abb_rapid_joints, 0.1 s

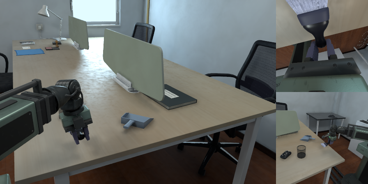R joints 46 22 15 -11 -88 -47, 333 -344 835, -11 -16 -98, 2 -99 16, 27. Torso joints 545. Base. Camera -364 -197 1295, 82 -43 -37, -45 -89 4
MoveAbsJ [46.1,21.8,15.0,-10.9,-87.6,-46.8], vmax, fine, tool0;
g_MoveTo 26.8;
Set_torso [544.7];
Set_base [0.0,0.0,0.0];

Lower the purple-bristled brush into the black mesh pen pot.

MoveAbsJ [42.5,28.0,21.2,-21.1,-85.8,-52.9], vmax, fine, tool0;
g_MoveTo 21.9;
Set_base [0.0,-0.1,0.0];
